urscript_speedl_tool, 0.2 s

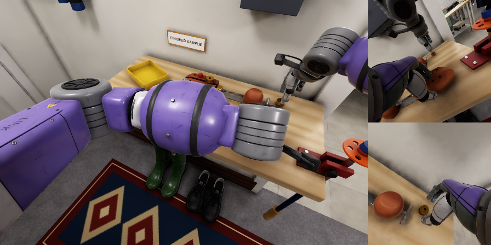R 325 362 431, 0 100 0, 46 0 89, 48, tips 15 15 124, 24 79 125, 6 78 125, -10 40 66. L 181 361 264, 8 98 16, -45 18 -87, 33, tips 15 -21 124, 24 -69 125, 6 -69 125, -11 -42 56. Base. Camera 404, 0 75 66, 100 0 0

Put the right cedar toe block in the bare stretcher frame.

speedl(in_tool([0.000, -0.001, 0.019, 0.00, 0.00, 0.00]), a=5) # right
rq_move(137) # right
set_thumb([0.001, 0.015, 0.000]) # right
set_index([0.000, -0.015, 0.000]) # right
set_middle([0.000, -0.015, 0.000]) # right
set_ring([0.000, 0.000, 0.000]) # right
speedl(in_tool([0.000, 0.000, 0.000, 0.00, 0.00, 0.00]), a=5) # left
rq_move(207) # left
set_thumb([0.001, 0.024, 0.009]) # left
set_index([0.001, -0.016, 0.004]) # left
set_middle([0.004, -0.014, 0.010]) # left
set_ring([0.000, 0.000, 0.000]) # left
set_base([0.000, 0.000, 0.00])
